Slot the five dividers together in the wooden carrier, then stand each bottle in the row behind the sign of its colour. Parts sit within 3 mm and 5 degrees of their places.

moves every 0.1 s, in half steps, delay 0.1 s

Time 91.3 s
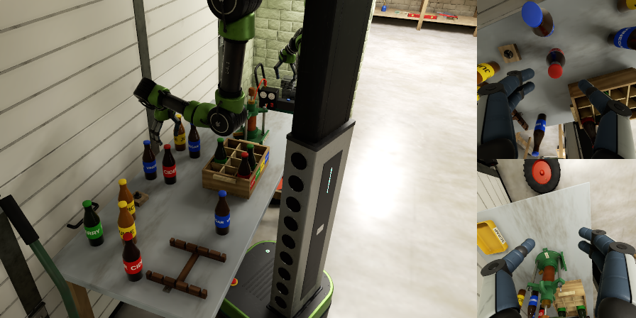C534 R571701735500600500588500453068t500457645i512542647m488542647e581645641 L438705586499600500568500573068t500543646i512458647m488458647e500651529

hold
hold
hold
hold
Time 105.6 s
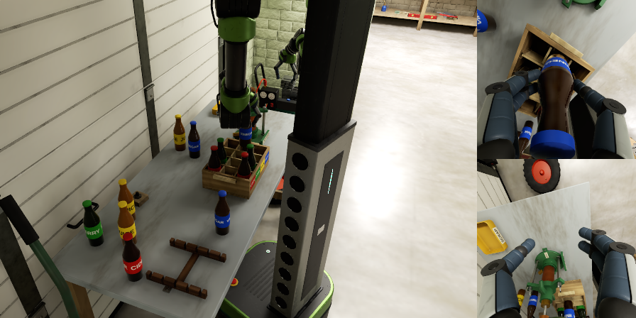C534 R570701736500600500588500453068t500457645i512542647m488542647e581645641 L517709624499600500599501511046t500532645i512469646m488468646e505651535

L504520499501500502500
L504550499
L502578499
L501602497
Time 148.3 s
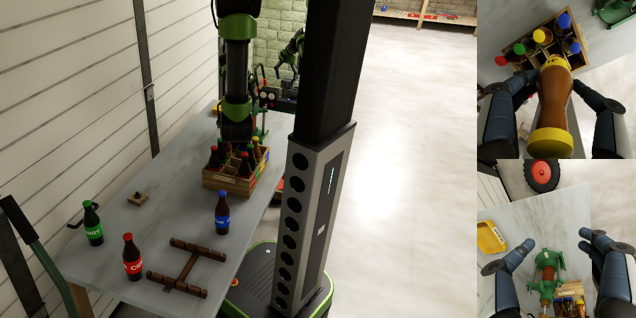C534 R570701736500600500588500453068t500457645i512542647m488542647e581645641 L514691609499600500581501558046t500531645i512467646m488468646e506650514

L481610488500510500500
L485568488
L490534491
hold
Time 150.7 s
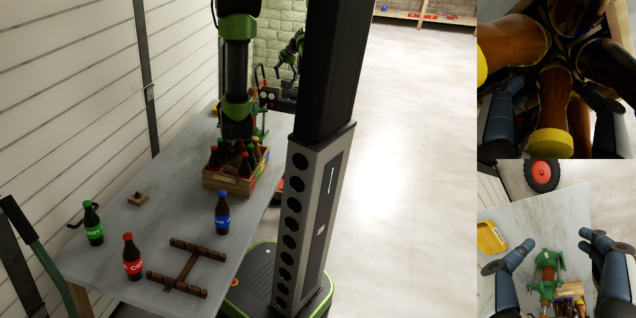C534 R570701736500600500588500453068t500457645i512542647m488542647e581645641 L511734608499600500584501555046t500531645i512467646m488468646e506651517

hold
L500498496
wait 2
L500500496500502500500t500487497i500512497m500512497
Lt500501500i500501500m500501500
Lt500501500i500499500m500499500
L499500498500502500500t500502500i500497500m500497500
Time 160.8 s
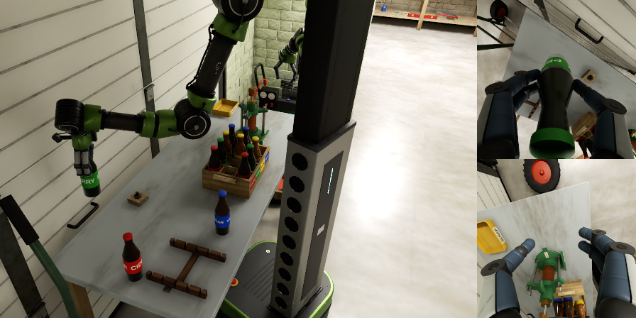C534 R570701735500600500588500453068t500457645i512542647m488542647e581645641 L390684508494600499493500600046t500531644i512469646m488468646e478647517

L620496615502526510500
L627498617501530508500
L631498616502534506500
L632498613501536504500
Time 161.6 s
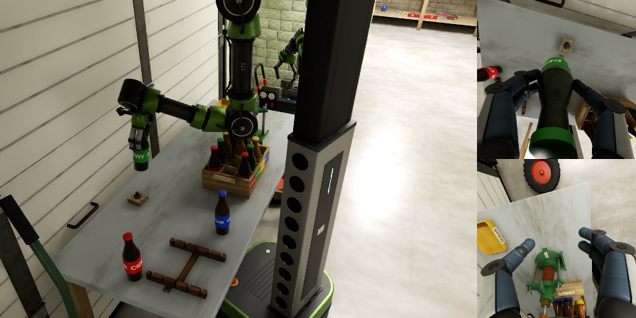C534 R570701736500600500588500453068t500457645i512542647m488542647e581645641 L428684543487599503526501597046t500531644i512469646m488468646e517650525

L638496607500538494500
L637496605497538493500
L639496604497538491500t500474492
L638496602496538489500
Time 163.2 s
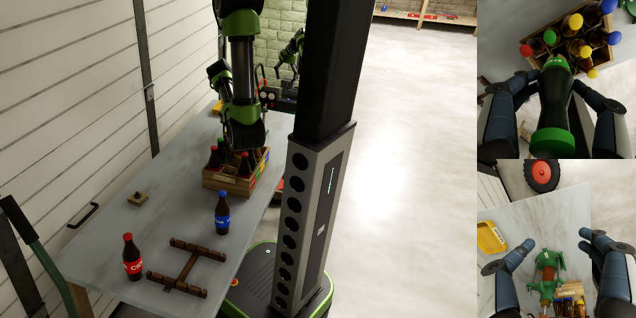C534 R570701736500600500588500453068t500457645i512542647m488542647e581645641 L505692591499600499579501561046t500531645i512469646m488468646e512646497

L502594512502512499500
L499578509
L500550504500506500500
L500526500
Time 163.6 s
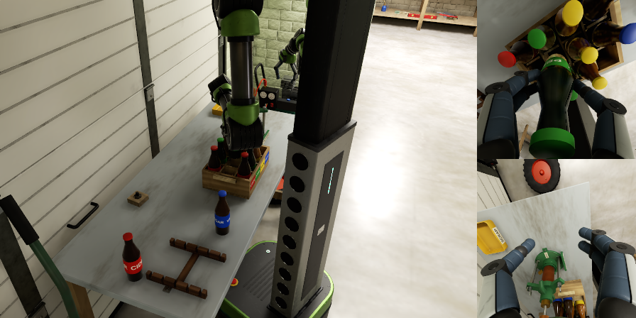C534 R570701736500600500588500453068t500457645i512542647m488542647e581645641 L505707593500600499582501557046t500531645i512469646m488468646e512647499

hold
hold
hold
hold
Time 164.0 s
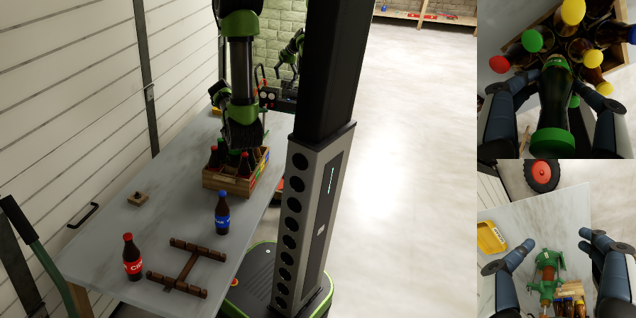C534 R570701736500600500588500453068t500457645i512542647m488542647e581645641 L505709593500600499583501556046t500531645i512469646m488468646e512647500

hold
hold
L499496496
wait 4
L501508497501500502500
L503522497
L503552497
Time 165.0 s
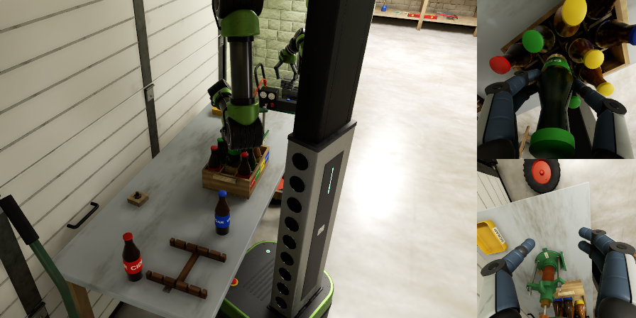C534 R570701736500600500588500453068t500457645i512542647m488542647e581645641 L505710593499600499583501556046t500531645i512469646m488468646e512647499

L503578497501500502500
L501602497
L500608496
L500594496
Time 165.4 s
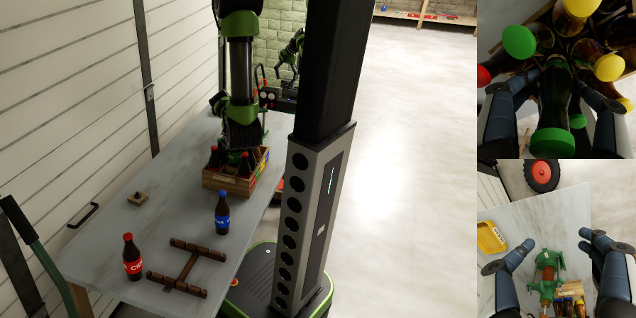C534 R570701736500600500588500453068t500457645i512542647m488542647e581645641 L506724593498600499583502556046t500531645i512469646m488468646e511648501

L500568496
L499538498
hold
hold
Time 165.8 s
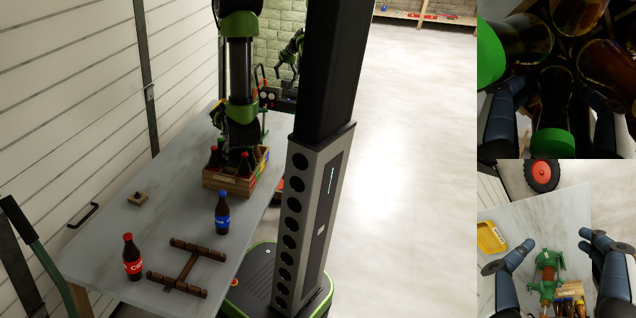C534 R570701736500600500588500453068t500457645i512542647m488542647e581645641 L505733593498600499583502556046t500531645i512469646m488468646e510648504

Lt500475493i500523493
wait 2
L501500497500502500500t500487497i500512497m500511497
Lt500499500i500500501m500500501
Lt500501500i500498500m500498500
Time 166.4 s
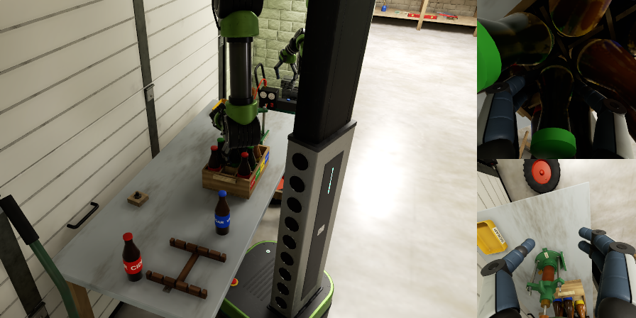C534 R570701736500600500588500453068t500457645i512542647m488542647e581645641 L505733593498600499583502555047t500532645i512468646m488468646e510648504

L500496496t500503500i500498500m500498500
L500482496i500498500m500498500
L500460496
L499424496i500499500m500499500
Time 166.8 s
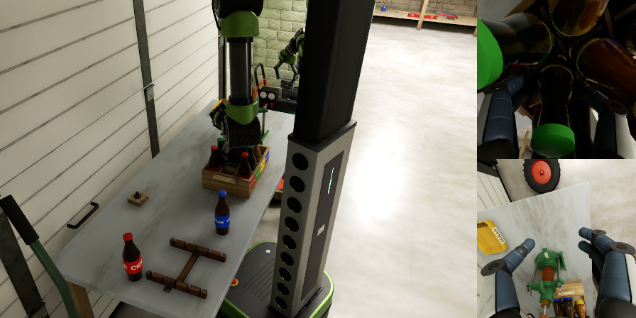C534 R570701736500600500588500453068t500457645i512542647m488542647e581645641 L506731593498600499583502555053t500535645i512465647m488465647e511648503

L497390497t500501500i500499500
L490360495500492500500m500499500
L478346491500484500500t500501501i500499500
L449352483500476500500t500501501
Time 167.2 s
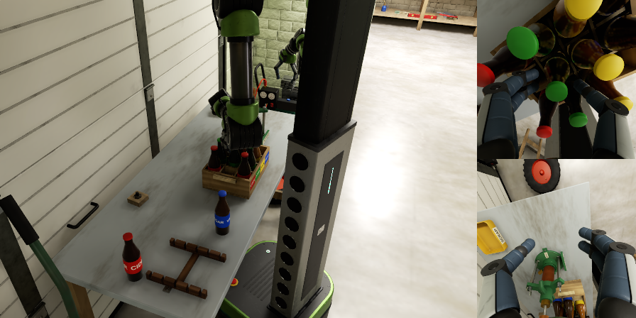C534 R570701736500600500588500453068t500457645i512542647m488542647e581645641 L504713592499600500582501558054t500536645i512465647m488465647e512647499

L416368474500472500500
L383398460500468500500
L363426447500466500500
L352450429498462501500
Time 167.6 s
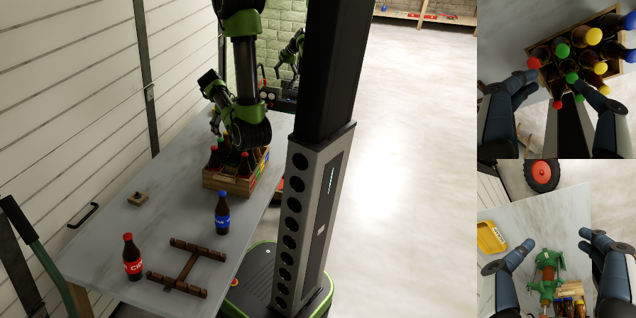C534 R570701736500600500588500453068t500457645i512542647m488542647e581645641 L489695588499600500572501570055t500537646i512464647m488464647e519647501

L353466414498460501500
L358476399498458501500
L365484388498456501500
L373488377501454502500
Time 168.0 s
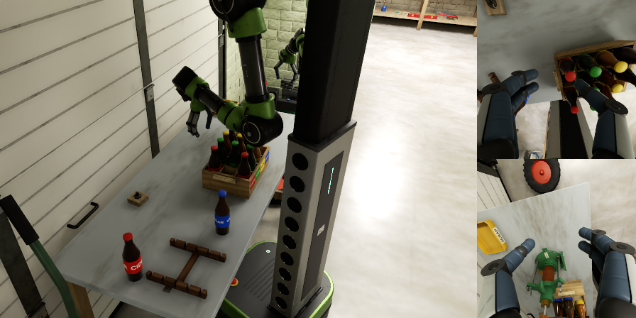C534 R570701736500600500588500453068t500457645i512542647m488542647e581645641 L467690575500600500555500584055t500537646i512464647m488464647e527647510

L380492367499452503500
L388496360499452503500
L395498356499450503500
L402500351500450504500
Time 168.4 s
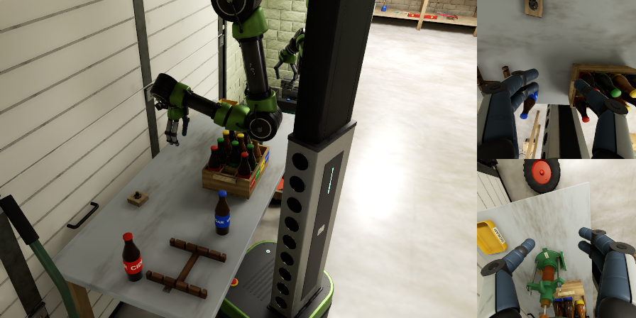C534 R570701736500600500588500453068t500457645i512542647m488542647e581645641 L449689555499600500532500595055t500537646i512464647m488464647e527648521

L410500346500448504500
L417502341500448504500
L424504336499450503500
L430506334499450503500
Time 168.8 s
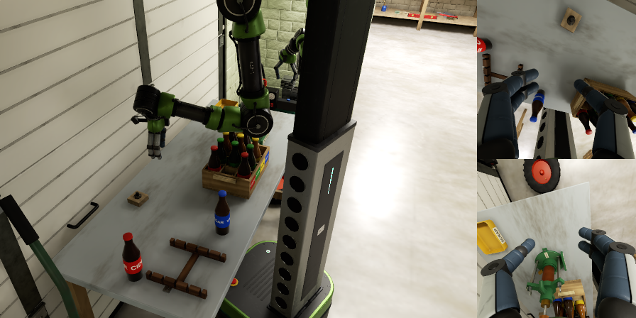C534 R570701736500600500588500453068t500457645i512542647m488542647e581645641 L436689532498600501505499600055t500537646i512464647m488464647e519650528

L437508331499452503500
L447510328499454503500
L456512324498454501500
L469514324498456501500
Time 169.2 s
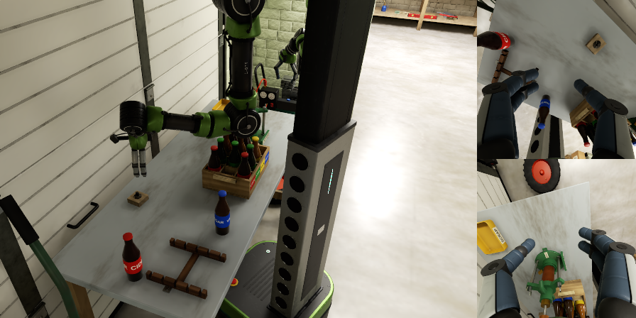C534 R570701736500600500588500453068t500457645i512542647m488542647e581645641 L426690507497600500481499598055t500537646i512464647m488464647e507651527

L479518322497458499500
L492528324499462498500
L502538327499466496500
L510558338500470496500
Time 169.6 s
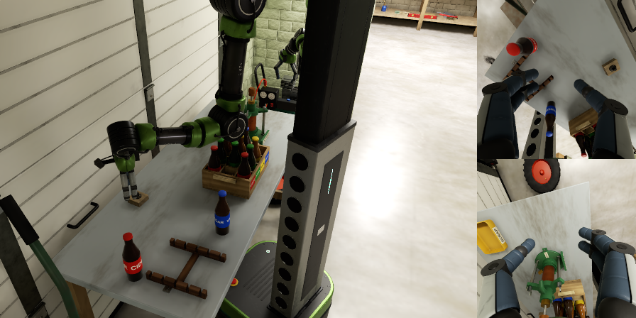C534 R570701736500600500588500453068t500457645i512542647m488542647e581645641 L424694480498600500461499592055t500537646i512464647m488464647e497650519

L515576356500474496500
L515586392501478497500
L513582431499482498500
L508560465
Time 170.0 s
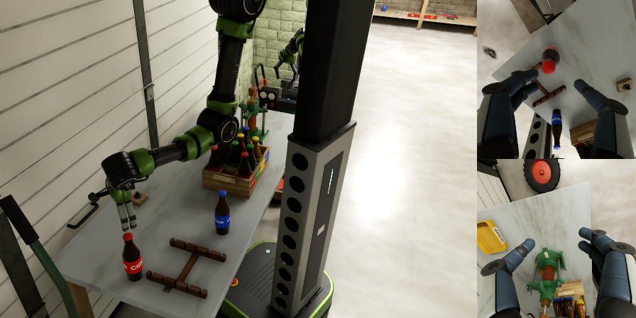C534 R570701735500600500588500453068t500457645i512542647m488542647e581645641 L426706461500600501449499586055t500537646i512464647m488464647e492649510

hold
hold
hold
hold
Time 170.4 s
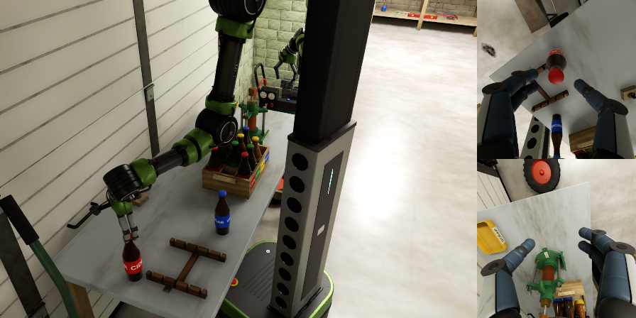C534 R570701736500600500588500453068t500457645i512542647m488542647e581645641 L426710460500600500447500585055t500537646i512464647m488464647e491649509

hold
hold
L502548499t500501500i500499500m500499500
L502594499
L502636499
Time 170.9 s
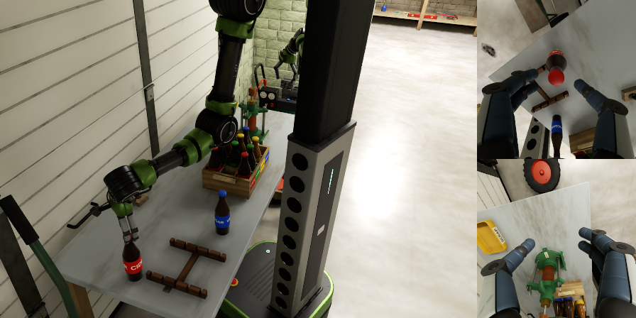C534 R570701736500600500588500453068t500457645i512542647m488542647e581645641 L426715460500600500447500585056t500537646i512464647m488464647e491649509

L502644499501500502500
L502612499
L502570499
hold
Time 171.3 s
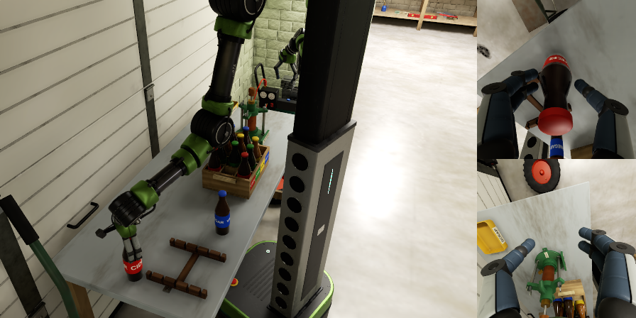C534 R570701735500600500588500453068t500457645i512542647m488542647e581645641 L426734460500600501447499585056t500537646i512464647m488464647e488647505

hold
hold
L502500499
hold
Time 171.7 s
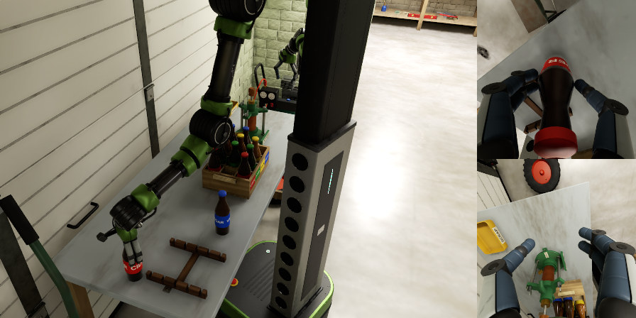C534 R570701736500600500588500453068t500457645i512542647m488542647e581645641 L426735460499600500447500585056t500537646i512464647m488464647e488647505

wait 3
L502500499t500495500i500505500m500505500
L502502499
Lt500495500i500505500m500505500
Lt500499500i500501500m500501500
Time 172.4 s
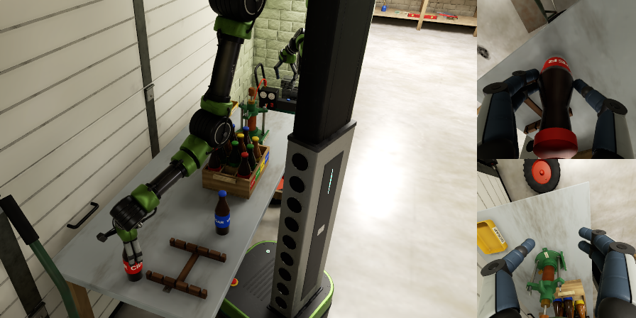C534 R570701736500600500588500453068t500457645i512542647m488542647e581645641 L426736460499600500447500585050t500534646i512467647m488467647e487647505

Lt500489498i500508499m500508499
Lt500479494i500516497m500516497
Lt500472490i500522494m500522494
L502498499
L504482499t500473491i500523494m500523494
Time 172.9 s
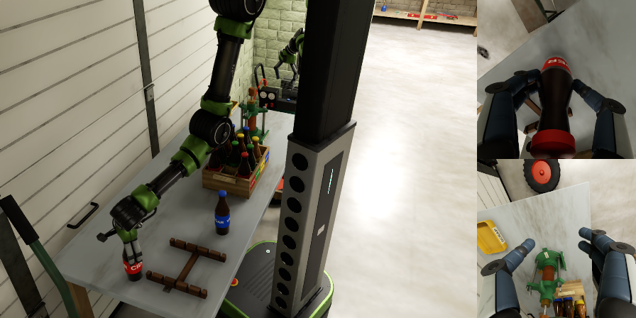C534 R570701736500600500588500453068t500457645i512542647m488542647e581645641 L426736460500600500447500585046t500531645i512468647m488468647e487647505

L503458497500502500500
L501418497500506500500
L502382499498512501500
L501348504497518503500
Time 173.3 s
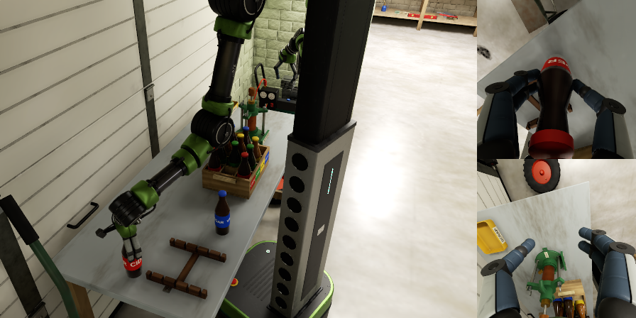C534 R570701735500600500588500453068t500457645i512542647m488542647e581645641 L426727459500600500449500586046t500531645i512468647m488468647e490648507

L503334509494520507500
L505336526492522512500
L508354550488520515500
L510394590488524515500
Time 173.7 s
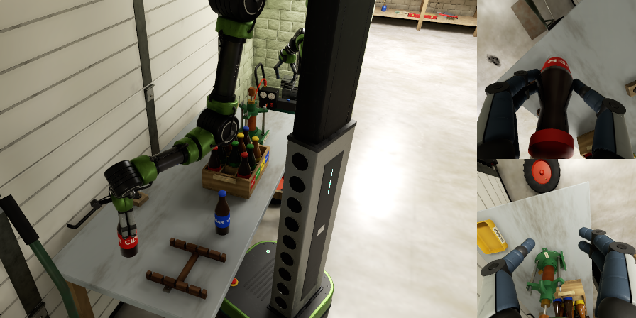C534 R570701735500600500588500453068t500457645i512542647m488542647e581645641 L426702463494600496459501591046t500531645i512468647m488468647e494650513

L513434625488530515500
L517468654492540514500
L522486667493548511500
L526492672495554510500
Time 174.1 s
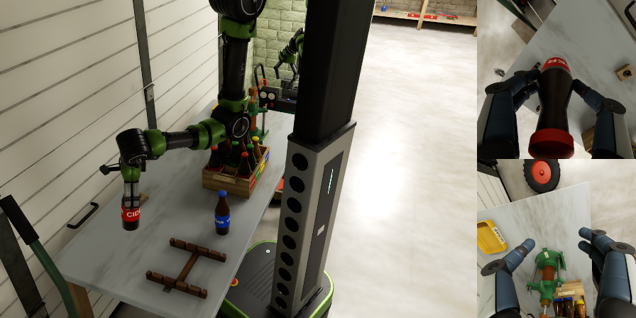C534 R570701736500600500588500453068t500457645i512542647m488542647e581645641 L428695484486599492476504597046t500531645i512468647m488468647e505651526

L530492672496556508500
L534486671498558507500
L536480670500560504500
L539476669501560502500
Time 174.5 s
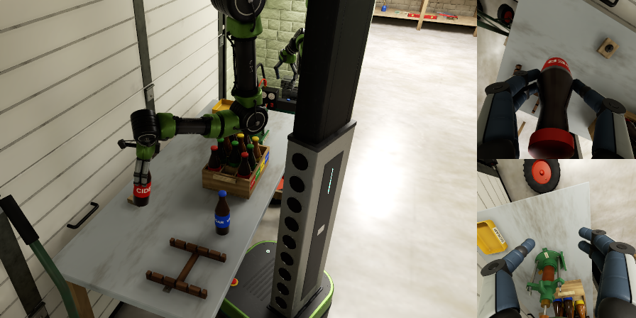C534 R570701736500600500588500453068t500457645i512542647m488542647e581645641 L432693511480598495506506600046t500531645i512468647m488468647e519650532

L541472668503558501500
L545470667504554499500
L547468666506550498500
L553466664507546495500
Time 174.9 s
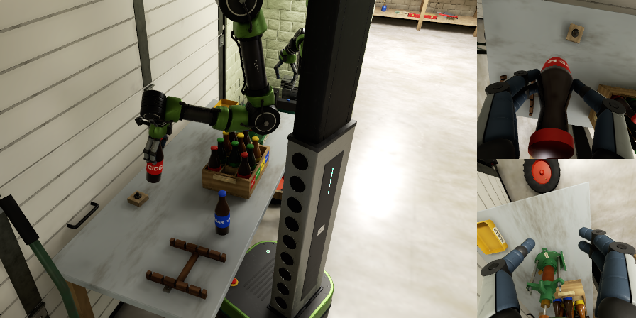C534 R570701736500600500588500453068t500457645i512542647m488542647e581645641 L439689537480598501535506594046t500531645i512468647m488468647e528648528

L556466663507542491500
L565464657507538489500
L574464654503534486500
L595468640498532484500
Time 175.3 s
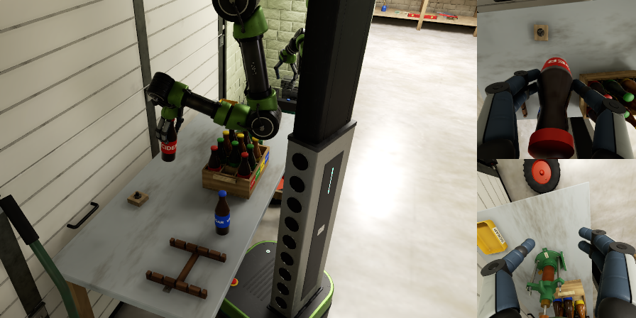C534 R570701736500600500588500453068t500457645i512542647m488542647e581645641 L448684562486599507554502584046t500531645i512468647m488468647e527648519

L615472619493532481500
L639480576490530480500
L657484531489528483500
L665486484491524486500
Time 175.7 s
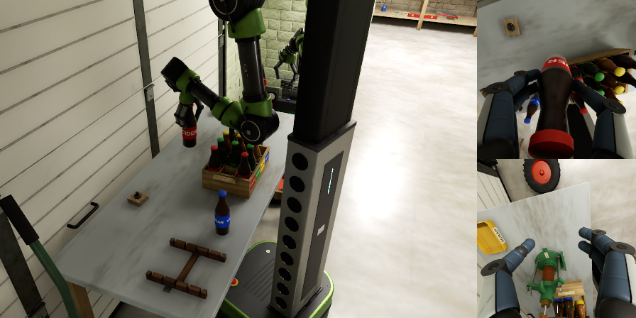C534 R570701736500600500588500453068t500457645i512542647m488542647e581645641 L468681577496600503567501574046t500531645i512468647m488468647e525648511

L664486454493518492500
L651490442496514495500
L634504448499512496500
L601542473499514498500
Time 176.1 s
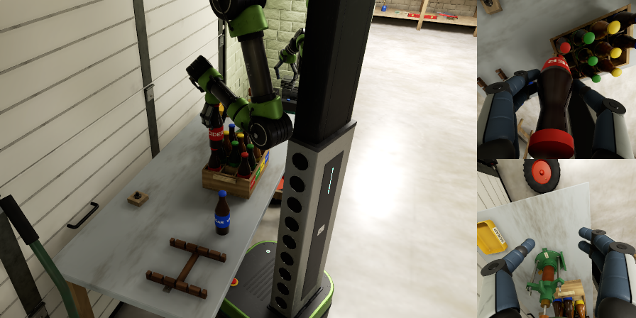C534 R570701736500600500588500453068t500457645i512542647m488542647e581645641 L492679570499600500574501567046t500531645i512468647m488468647e532640491

L566582501499514498500
L533618526500516500500
L511634541500516500500
L499626543502516499500
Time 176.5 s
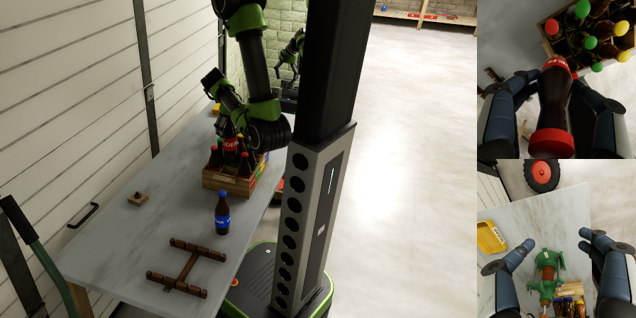C534 R570701736500600500588500453068t500457645i512542647m488542647e581645641 L501695572499600499579501561046t500531645i512468647m488468647e526639484

L494606536502514499500
L496568523
hold
hold
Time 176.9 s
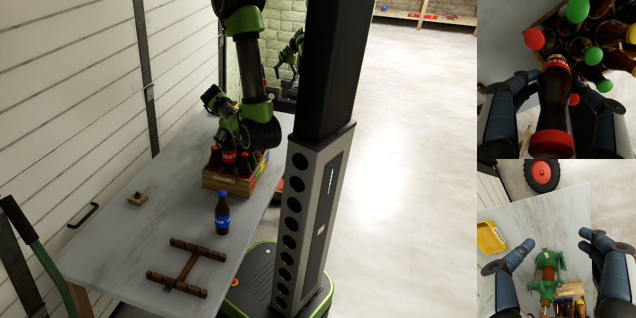C534 R570701736500600500588500453068t500457645i512542647m488542647e581645641 L500709577499600500583501556046t500531645i512468647m488468647e523642489

hold
hold
hold
L502508499498500501500
L502524499
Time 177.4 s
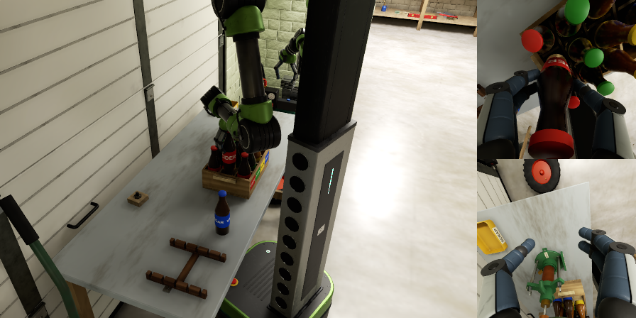C534 R570701736500600500588500453068t500457645i512542647m488542647e581645641 L500709577499600500583501556046t500531645i512468647m488468647e522642490

L502552499
L499580498t500475492i500523493m500524493
L501602497
L501608497
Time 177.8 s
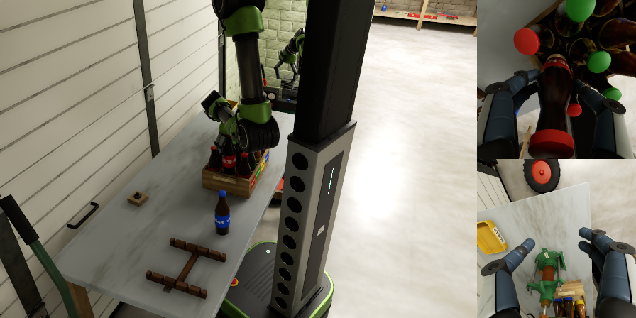C534 R570701736500600500588500453068t500457645i512542647m488542647e581645641 L500718577499600499583501556046t500531645i512468647m488468647e521643492

L501592497
L501568497
L499538498501500502500
hold
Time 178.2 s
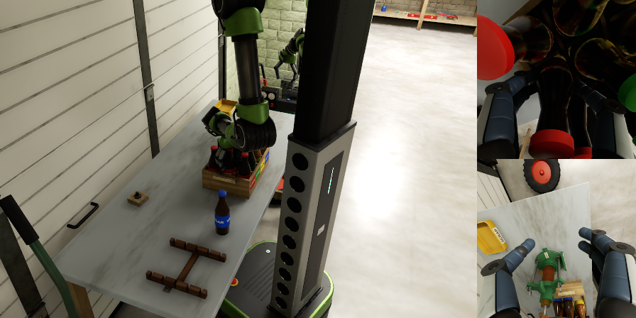C534 R570701736500600500588500453068t500457645i512542647m488542647e581645641 L500732577499600499583501556046t500531645i512468647m488468647e519645495

L500504496
hold
hold
hold
L501498497
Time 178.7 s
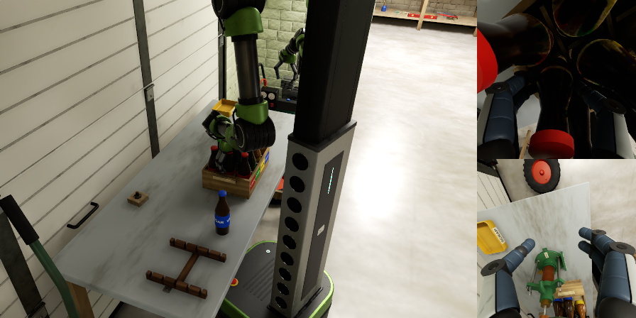C534 R570701736500600500588500453068t500457645i512542647m488542647e581645641 L500734577498600499583502556046t500531645i512468647m488468647e519645495

hold
R497482503503496497500 L501500497t500487497i500512497m500512497
R490452514505490492500 L501500497500502500500t500501500i500501500m500501500
R477412525510482486500 Lt500501500i500499500m500499500
R463376533513474478500 Lt500502500i500498500m500497500
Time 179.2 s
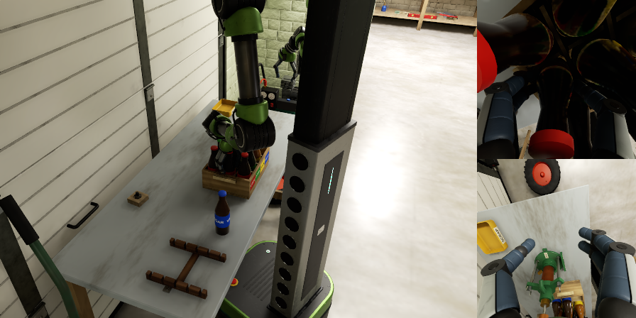C534 R569696738503600502590498456068t500457645i512542647m488542647e580644643 L500734577498600499583502556050t500533645i512467647m488467647e519645495

R446350533517470472500 L501492497t500501500i500498500m500498500
R429338527519468470500 L501474497t500501500
R411336514519468471500 L499444498
R395342499520470473500 L499406496
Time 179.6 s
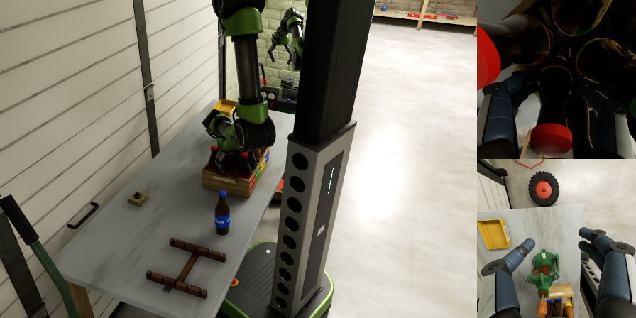C534 R560673743517598513595487471068t500457645i512542647m488542647e575642649 L500731577498600499583502556052t500534645i512465647m488465647e520645494

R380354483519472478500 L494374496500496500500t500501500
R367368469518474480500 L488350496500488500500
R357384453516474486500 L474340493500480500500
R347400439515474488500 L452340490500472500500t500501501
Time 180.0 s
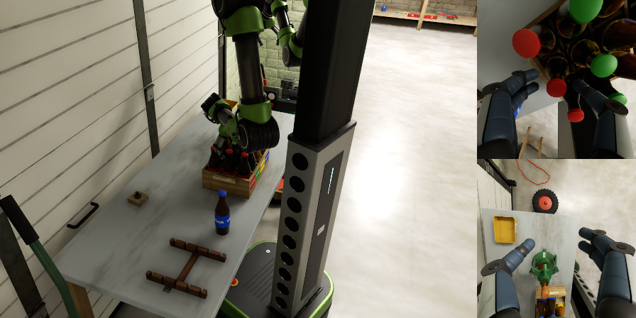C534 R540651741525593526596478484068t500457645i512542647m488542647e565639652 L498710577498600499581502559053t500535645i512465647m488465647e523642490

R342418426512476493500 L427350487500466500500
R341434416511476496500 L404362482500462500500
R342450407508476499500 L383376479500460500500
R345464398507476502500 L371390473503456501500
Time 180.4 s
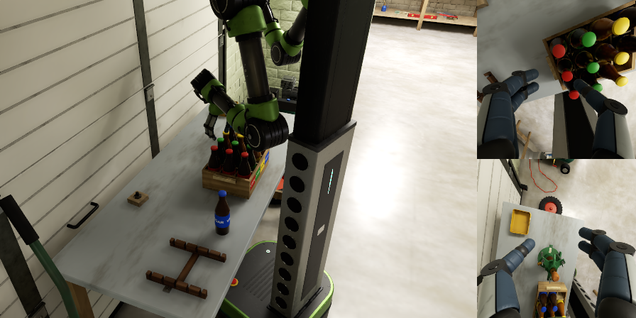C534 R515640729525590535597476495068t500457645i512542647m488542647e554637650 L485688575499600500568501573054t500536646i512465647m488465647e529643497

R348474390505476502500 L362400468503452503500
R350484383504476505500 L356410462506448504500
R355492375502476506500 L353418454507446506500
R361498368500476506500 L352428446508444505500
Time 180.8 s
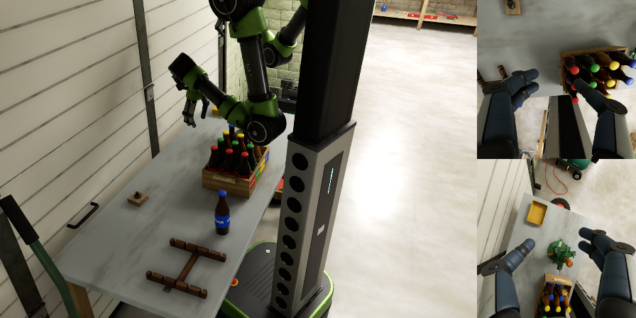C534 R492637713518590540597477507068t500457645i512542647m488542647e545637643 L464673571498600502547499589054t500536646i512465647m488465647e527648513

R369506361498476507500 L352438436508442505500
R376512356498474507500 L353446427508442505500
R383520352496474506500 L356456417506444504500
R392524346496474506500 L359464407503446503500
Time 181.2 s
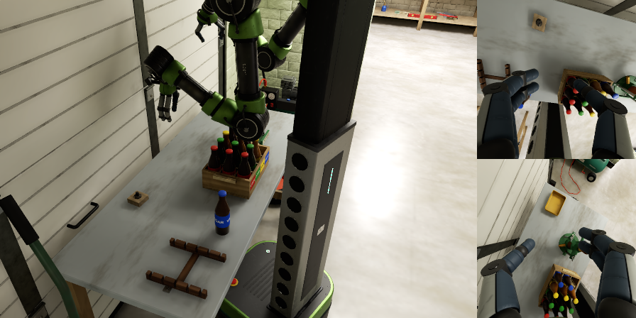C534 R471638691510590542596480520068t500457645i512542647m488542647e539638634 L440664561494600506518495598054t500536646i512465647m488465647e515651523

R399528343494476507500 L365472396501448502500
R408532338494476507500 L371480388500448500500
R417536335491476505500 L380486378498450501500
R426540331491476505500 L388490371497452499500
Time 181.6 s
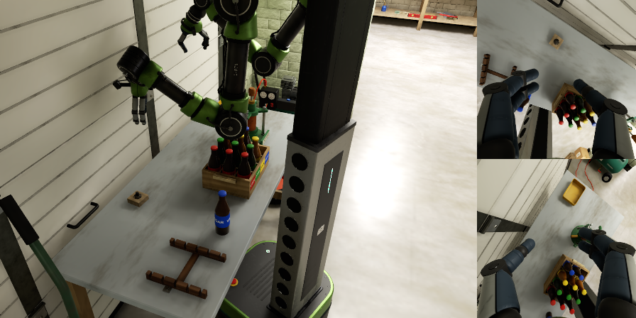C534 R455643667503591540593483533068t500457645i512542647m488542647e536639625 L419661545493600505490494599054t500536646i512465647m488465647e499651525

R438544327491476503500 L398492363497454497500
R446546326491476503500 L406494356496456495500
R456548324491476503500 L414496350496458495500
R466550323489476504500 L424496347496460495500
